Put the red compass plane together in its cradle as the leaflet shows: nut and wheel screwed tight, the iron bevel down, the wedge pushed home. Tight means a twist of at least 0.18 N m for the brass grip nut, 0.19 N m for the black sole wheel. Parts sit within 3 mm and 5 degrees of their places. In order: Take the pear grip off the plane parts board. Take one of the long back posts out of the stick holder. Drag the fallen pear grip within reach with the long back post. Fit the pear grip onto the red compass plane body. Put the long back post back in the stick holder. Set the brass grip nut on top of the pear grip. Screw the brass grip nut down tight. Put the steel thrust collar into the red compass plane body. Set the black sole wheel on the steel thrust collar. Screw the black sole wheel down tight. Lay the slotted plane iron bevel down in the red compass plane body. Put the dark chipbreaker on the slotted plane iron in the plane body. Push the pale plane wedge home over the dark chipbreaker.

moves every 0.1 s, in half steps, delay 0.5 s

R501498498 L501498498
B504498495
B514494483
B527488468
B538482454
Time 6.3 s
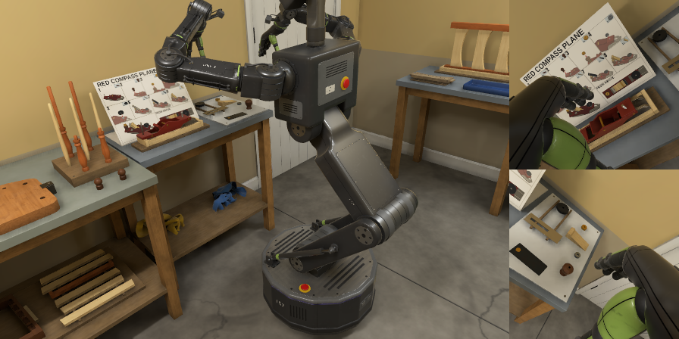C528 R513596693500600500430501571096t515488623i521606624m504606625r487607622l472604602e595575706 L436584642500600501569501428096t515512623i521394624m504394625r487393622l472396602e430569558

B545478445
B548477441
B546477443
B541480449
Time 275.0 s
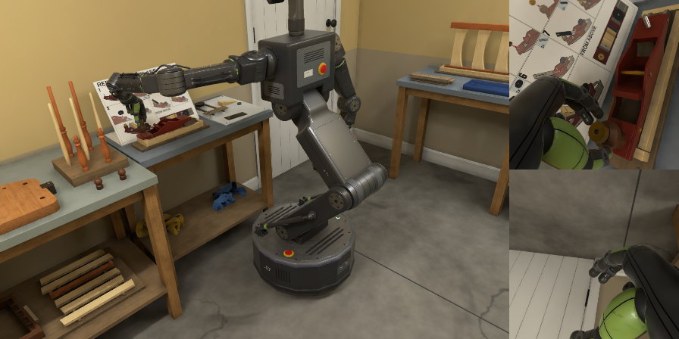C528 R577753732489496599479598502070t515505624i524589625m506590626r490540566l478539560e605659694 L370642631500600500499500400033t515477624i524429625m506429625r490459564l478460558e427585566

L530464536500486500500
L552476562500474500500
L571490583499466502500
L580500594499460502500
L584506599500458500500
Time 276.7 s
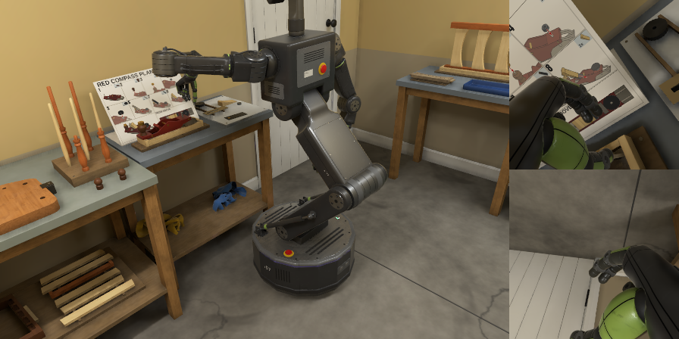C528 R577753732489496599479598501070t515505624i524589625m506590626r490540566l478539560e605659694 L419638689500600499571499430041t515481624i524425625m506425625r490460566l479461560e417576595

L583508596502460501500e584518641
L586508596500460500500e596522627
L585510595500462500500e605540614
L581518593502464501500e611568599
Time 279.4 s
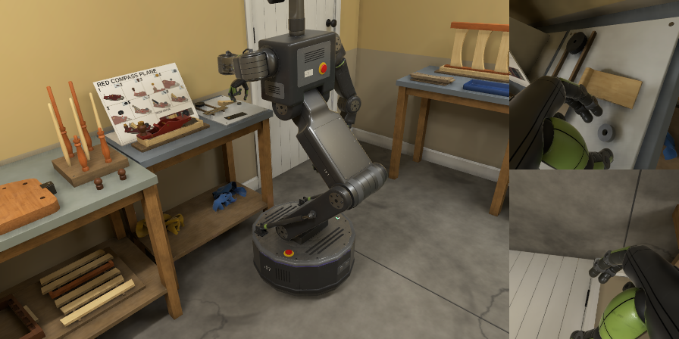C528 R577754732489496599479598501070t515505624i524589625m506590626r490540566l478539560e605659694 L470661748500600500600500505041t515481624i524425625m506425625r490460566l479461560e465600680

L495508497t500501500i500499500m500500501r500500501l500500501
L498508499t500495500i500502500m500503500r500500499l500500499
L500510497t500503501m500500501r500500501l500500501
L500510497e504518498
L500510497m500499500e504520498
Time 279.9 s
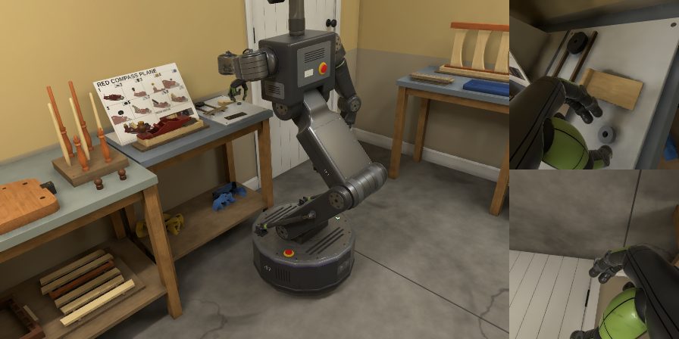C528 R577754732489496599479598501070t515505624i524589625m506590626r490540566l478539560e605659694 L469662748500600499600500506035t515477624i524427625m506427625r490460566l479461559e465600680

L498510499e506518499
L500510500i500499500e507512500
L500498497
L500498497
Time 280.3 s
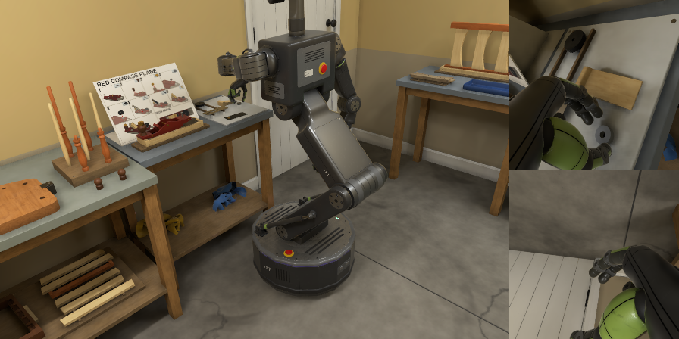C528 R577754732489496599479598501070t515505624i524589625m506590626r490540566l478539560e605659694 L469664748500600499600500506031t515475624i524428625m506429625r490460566l478461559e465601680

hold
hold
hold
hold
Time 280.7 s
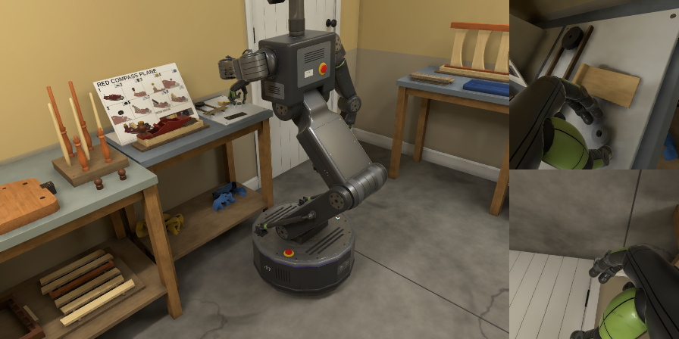C528 R577753732489496599479598501070t515505624i524589625m506590626r490540566l478539560e605659694 L469666748500600499600500506034t515478624i524429625m506428625r490460566l478461560e466605679

hold
Lt500501500
L498500499
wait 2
Lt500494500i500505500m500506500
Lt500488500i500511500m500512500
Lt500488500i500511500m500512500
Lt500496499i500503500m500501499
L498502499t501494498i499501499m500502498r500500499l501500499
Lt501488496i499503498m500504497r500500497l501500497
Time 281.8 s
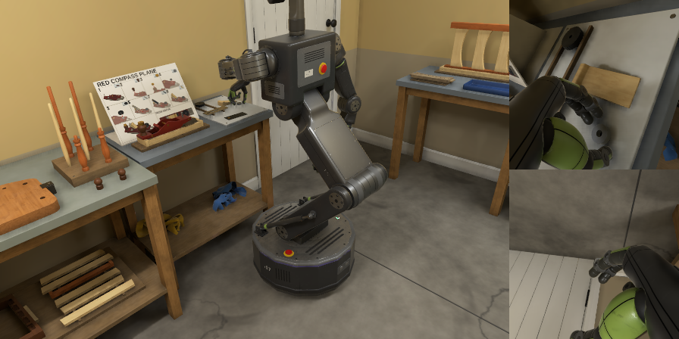C528 R577754732489496599479598501070t515505624i524589625m506590626r490540566l478539560e605659694 L469666748500600499600500506035t515478624i524428625m506428625r490460566l478461560e466605679

Lt502485496i499506498m500507498
Lr500500497
Lt501488497r500500497l501499497
Lr500500497
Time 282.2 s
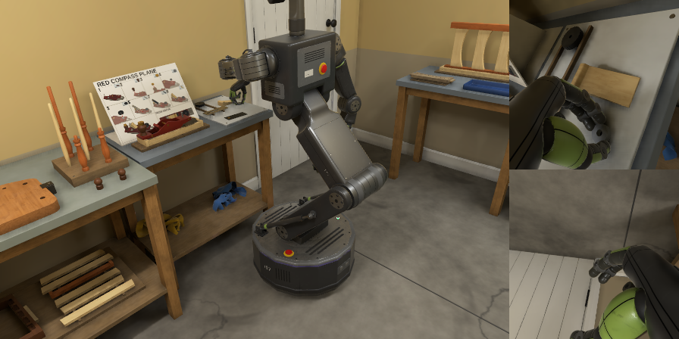C528 R577754732489496599479598501070t515505624i524589625m506590626r490540566l478539560e605659694 L469666748500600500600500506019t515471625i524437625m506437626r490460566l478461560e466605679

Lr500500497
L500498497r500500497l500500498
L500488497
L497472498502498501500r500499497l500500498
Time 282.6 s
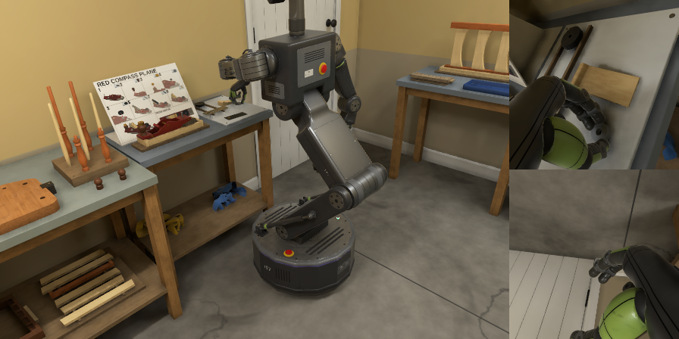C528 R577754732489496599479598501070t515505624i524589625m506590626r490540566l478539560e605659694 L469666748500600499600500506017t515469624i524437625m507437625r490460564l479461557e466605679

L495450494
L490434486500496500500
L472424463500486500500r500499499l500499499e454464485
L453422439500476500500e434450472
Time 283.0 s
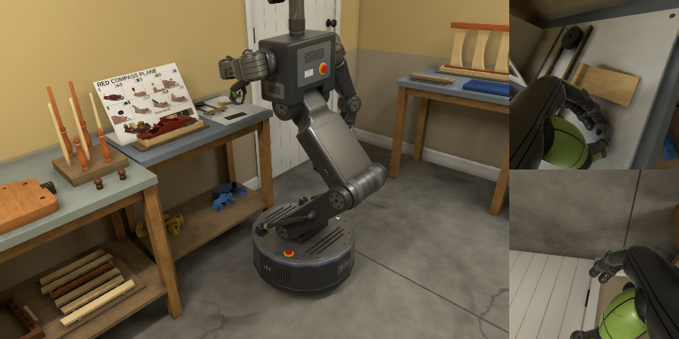C528 R577754732489496599479598501070t515505624i524589625m506590626r490540566l478539560e605659694 L469666748500600499600500506017t515469624i524437625m507437625r490460560l479460554e466605679

L440430423500470500500e427438465
L436442415498468499500r499499499l500499499e427434455
L432458410497466500500e432430447
L428470404497466500500e437424440
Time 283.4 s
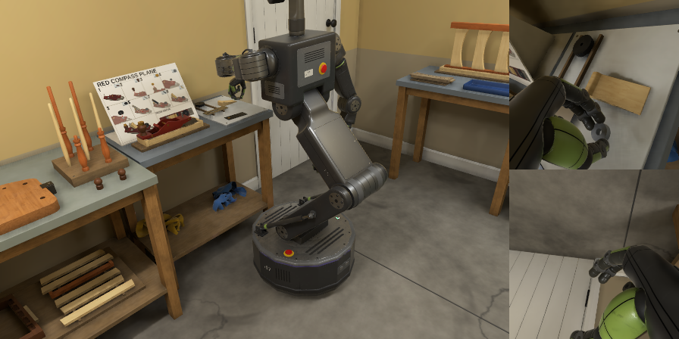C528 R577754732489496599479598501070t515505624i524589625m506590626r490540566l478539560e605659694 L468657747500600500600500507017t515469624i524437625m507437625r490459558l479460552e462601679

L428482402498468499500m499507498r500499499e444418433
L426486401498468499500e456416431
L426488401497466500500e466420431
L425490402500466500500e465446428
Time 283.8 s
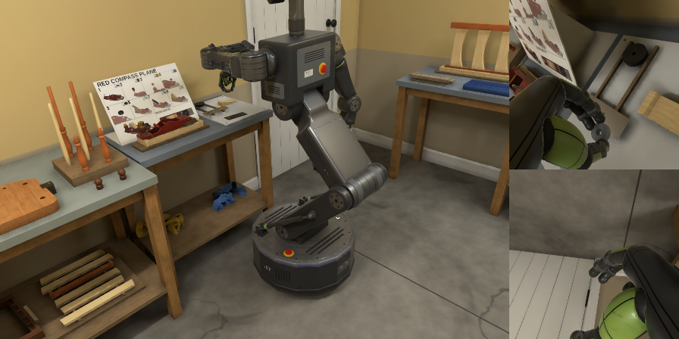C528 R577753732489496599479598501070t515505624i524589625m506590626r490540566l478539560e605659694 L456642731500600501596500527017t515469624i524437625m507437625r490458557l478459552e447588671

L425490402500466500500e459472419
L425492402498466499500e458490414
L427490403498468499500e463498414
L430494406500470500500e468500414
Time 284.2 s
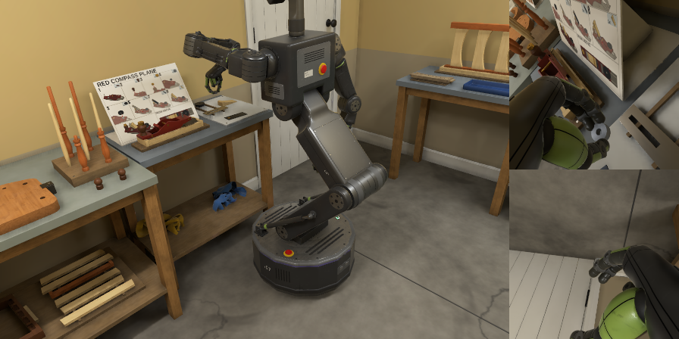C528 R577754732489496599479598501070t515505624i524589625m506590626r490540566l478539560e606660694 L441637711500600501587500550016t515469624i524437625m506438625r490457556l478458551e434571657

L440498418499474502500e477502425
L452504434497482500500e485506442
L465512453497490500500e489508460
L475516470
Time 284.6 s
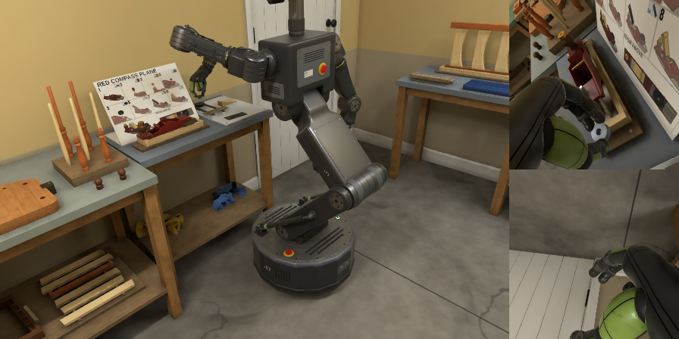C528 R577753732489496599479598501070t515505624i524589625m506590626r490540566l478539560e605659694 L425635690499600501571500570016t515469624i524437625m506438625r490457556l478458551e426563639

L484516481500498500500
L491510489
hold
L501500498
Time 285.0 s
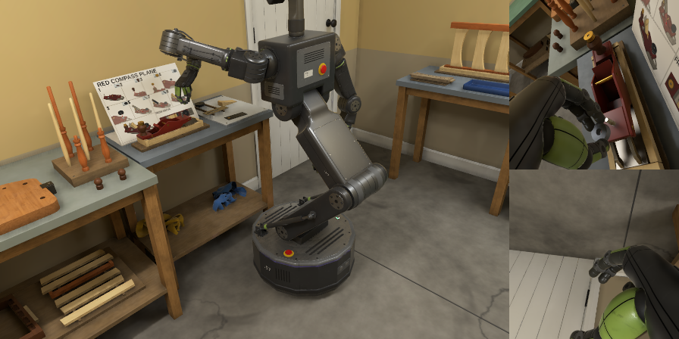C528 R577753732489496599479598501070t515505624i524589625m506590626r490540566l478539560e606660694 L412635672500600500557500582016t515469624i524437625m506438625r490457556l478458551e420564622

Lt500489497m500507497
hold
hold
hold
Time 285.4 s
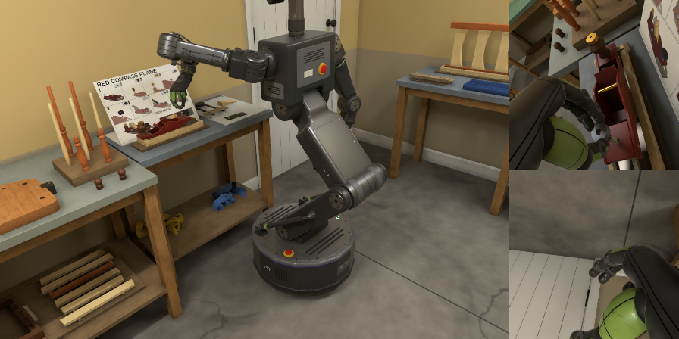C528 R577753732489496599479598501070t515505624i524589625m506590626r490540566l478539560e605659694 L407639667500600500555500583016t515469624i524437625m506438625r490457556l478458551e419566618

L500498503
hold
hold
hold
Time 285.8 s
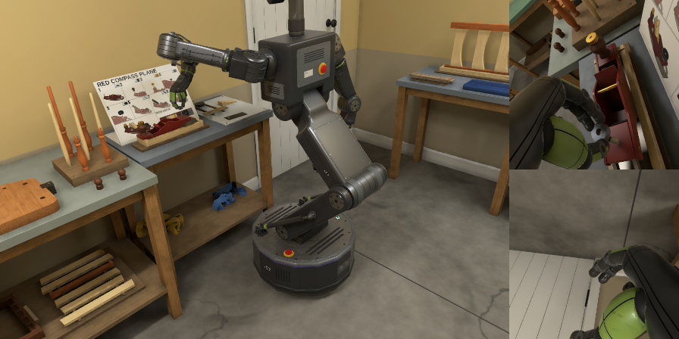C528 R577753732489496599479598501070t515505624i524589625m506590626r490540566l478539560e605659694 L408639667500600500555500583016t515469624i524437625m506438625r490457556l478458551e419566618

L502504501
L503508502500502500500
L505508503
L505508503500502500500
L503506502500502500500
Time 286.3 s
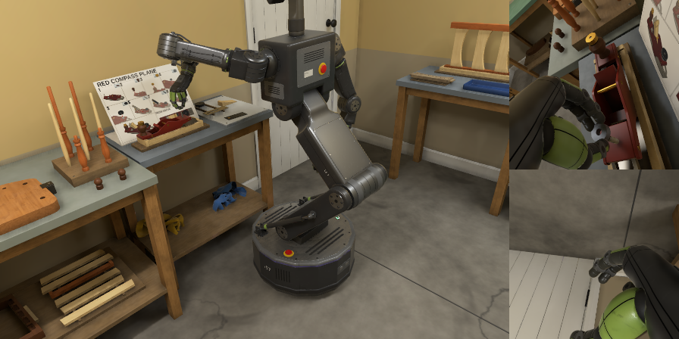C528 R577753732489496599479598501070t515505624i524589625m506590626r490540566l478539560e605659694 L408639667500600500555500583016t515469624i524437625m506438625r490457556l478458551e419566618

L502504501
hold
hold
hold
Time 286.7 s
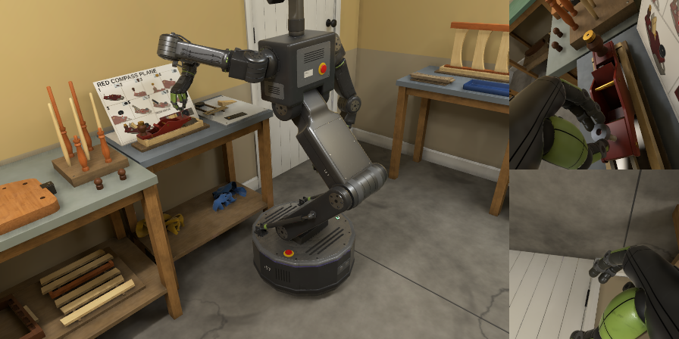C528 R577753732489496599479598501070t515505624i524589625m506590626r490540566l478539560e605659694 L408641667500600500556500583016t515469624i524437625m506438625r490457556l478458551e419567619

L500500500
L500502500
L500504500
L501504498
L500504497
L500504497
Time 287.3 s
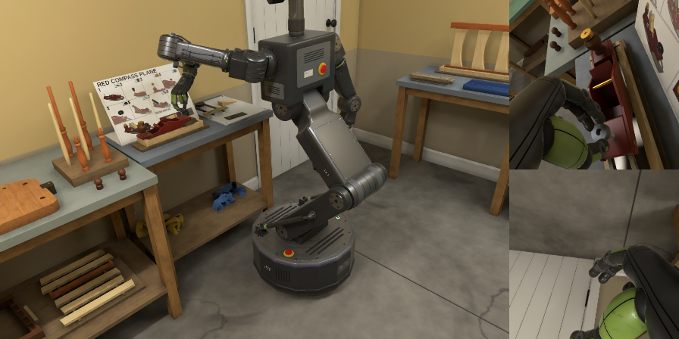C528 R577753732489496599479598501070t515505624i524589625m506590626r490540566l478539560e605659694 L408642668500600500557500582016t515469624i524437625m506438625r490457556l478458551e419567619

L501504498
L501506498t499489497i499505499m500507496
L500506500
hold
